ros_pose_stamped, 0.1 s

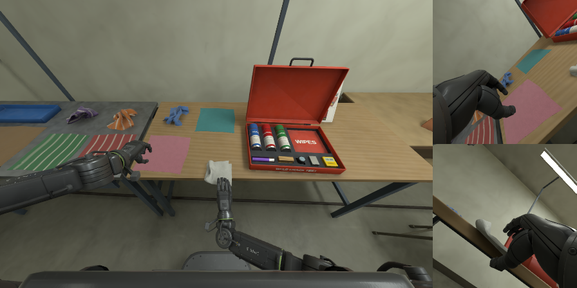R 423 -14 5, 90 6 -43, 43 3 90, 58, tips 13 4 104, 17 75 105, 3 75 105, -11 75 102, -22 74 91. L 456 261 196, 34 -5 -94, -93 15 -34, 15, tips 13 -20 105, 13 -59 105, 5 -37 62, -8 -34 56, -18 -33 50. Base. Head 0 49. Camera 130 2 636, 66 0 -75, 0 -100 0
right_pose: {position: {x: 0.4231, y: -0.0140, z: 0.0053}, orientation: {x: 0.579, y: 0.616, z: 0.390, w: 0.365}}
right_gripper: {position: 0.0582}
right_thumb: {thumb_x: 0.0126, thumb_y: 0.0038, thumb_z: 0.1041}
right_index: {index_x: 0.0172, index_y: 0.0746, index_z: 0.1049}
right_middle: {middle_x: 0.0033, middle_y: 0.0747, middle_z: 0.1050}
right_ring: {ring_x: -0.0107, ring_y: 0.0752, ring_z: 0.1023}
right_little: {little_x: -0.0224, little_y: 0.0745, little_z: 0.0915}
left_pose: {position: {x: 0.4563, y: 0.2607, z: 0.1961}, orientation: {x: -0.637, y: 0.752, z: -0.131, w: 0.113}}
left_gripper: {position: 0.0153}
left_thumb: {thumb_x: 0.0125, thumb_y: -0.0200, thumb_z: 0.1046}
left_index: {index_x: 0.0131, index_y: -0.0589, index_z: 0.1054}
left_middle: {middle_x: 0.0050, middle_y: -0.0369, middle_z: 0.0621}
left_ring: {ring_x: -0.0083, ring_y: -0.0338, ring_z: 0.0555}
left_little: {little_x: -0.0182, little_y: -0.0330, little_z: 0.0502}
base: {forward: 0.0000, left: 0.0000, turn_left: 0.000}
head: {pan: 0.002, tilt: 0.851}

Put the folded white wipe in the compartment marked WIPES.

right_pose: {position: {x: 0.4390, y: -0.0143, z: 0.0043}, orientation: {x: 0.577, y: 0.616, z: 0.390, w: 0.369}}
right_gripper: {position: 0.0583}
right_thumb: {thumb_x: 0.0127, thumb_y: 0.0039, thumb_z: 0.1039}
right_middle: {middle_x: 0.0031, middle_y: 0.0749, middle_z: 0.1048}
right_ring: {ring_x: -0.0107, ring_y: 0.0747, ring_z: 0.1023}
left_pose: {position: {x: 0.4561, y: 0.2606, z: 0.1962}, orientation: {x: -0.637, y: 0.752, z: -0.131, w: 0.113}}
left_gripper: {position: 0.0152}
left_thumb: {thumb_x: 0.0127, thumb_y: -0.0201, thumb_z: 0.1046}
left_index: {index_x: 0.0130, index_y: -0.0589, index_z: 0.1054}
left_middle: {middle_x: 0.0049, middle_y: -0.0375, middle_z: 0.0618}
left_ring: {ring_x: -0.0084, ring_y: -0.0339, ring_z: 0.0560}
left_little: {little_x: -0.0180, little_y: -0.0333, little_z: 0.0494}
head: {pan: 0.004, tilt: 0.850}
